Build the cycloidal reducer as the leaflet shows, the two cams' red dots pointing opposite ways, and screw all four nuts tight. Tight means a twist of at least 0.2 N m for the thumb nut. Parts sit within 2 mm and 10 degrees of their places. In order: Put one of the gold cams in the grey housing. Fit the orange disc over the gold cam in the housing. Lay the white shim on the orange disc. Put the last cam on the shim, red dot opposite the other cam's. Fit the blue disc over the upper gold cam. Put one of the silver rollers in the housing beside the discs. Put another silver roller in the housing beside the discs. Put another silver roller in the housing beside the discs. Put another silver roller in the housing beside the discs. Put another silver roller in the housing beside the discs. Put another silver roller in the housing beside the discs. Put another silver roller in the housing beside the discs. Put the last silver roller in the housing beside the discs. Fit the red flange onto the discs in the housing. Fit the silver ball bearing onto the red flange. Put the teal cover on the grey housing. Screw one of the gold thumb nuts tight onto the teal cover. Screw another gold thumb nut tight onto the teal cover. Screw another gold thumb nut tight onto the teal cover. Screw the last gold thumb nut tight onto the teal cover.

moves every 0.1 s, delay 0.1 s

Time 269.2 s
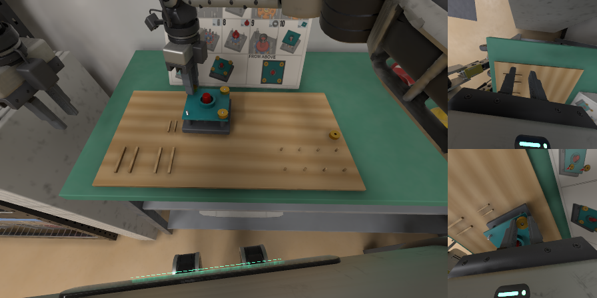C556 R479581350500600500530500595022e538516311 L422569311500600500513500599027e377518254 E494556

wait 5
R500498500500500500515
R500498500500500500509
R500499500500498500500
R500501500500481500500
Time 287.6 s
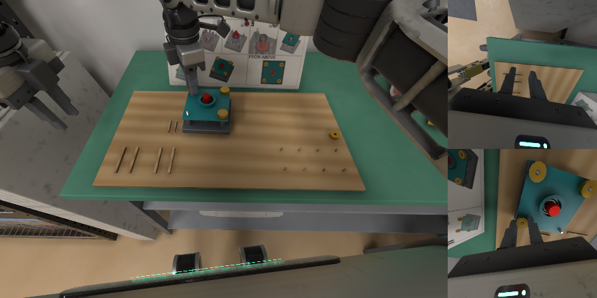C556 R478581351499600500542500409023e540523312 L422569311500600500513500599027e377518255 E494556

R501502500500554499500
R501502500500553500500
R501502500500553500500
R501502500500554500500
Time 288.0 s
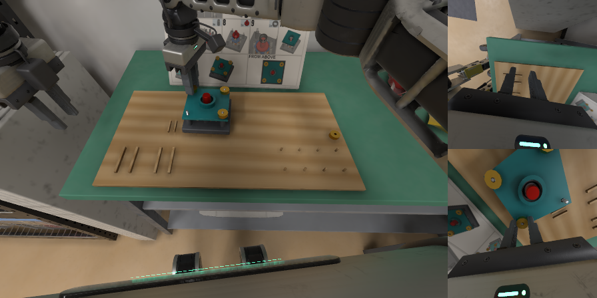C556 R479581351500600500466500406022e540521312 L422569311500600500513500599027e377518255 E494556

R501502500500554500500
R501501500499553500500
R501501500499553500500
R501501500500553500500
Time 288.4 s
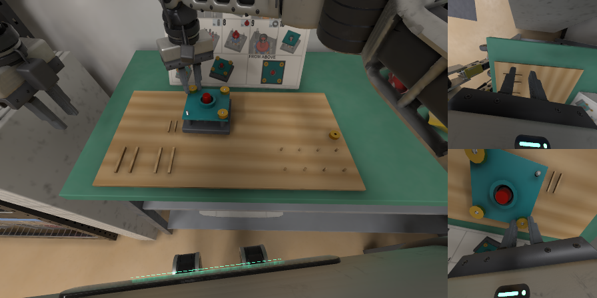C556 R479581351500600501410500456022e539520312 L422569311500600500513500599027e377518255 E494556

R501501500500553499500
R501501500500553499500
R501501500500553500500
R501501500500553500500
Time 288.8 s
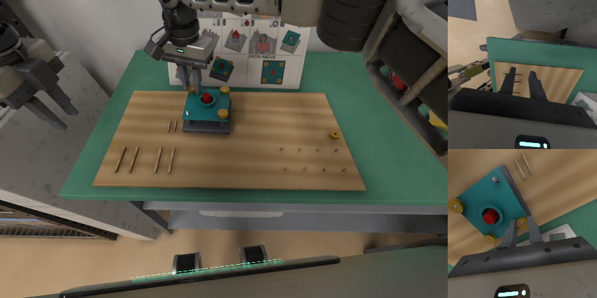C556 R479581351500600500405500532022e539519311 L422569311500600500513500599027e377518255 E494556

R501501500499553500500
R501501500499553500500
R501501500500553500500
R501501500500553499500
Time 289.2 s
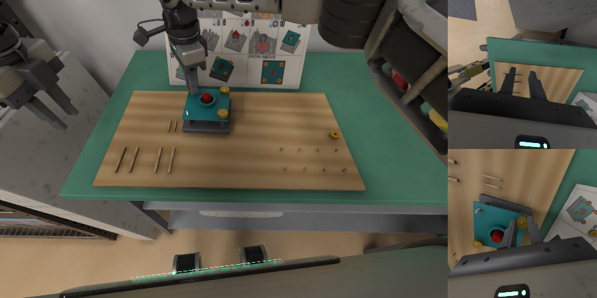C556 R479581351500600500463500593022e539518311 L422569311500600500513500599027e377518255 E494556

R501501500499550500500
R500501500499533500500
R500501500500514500500
hold
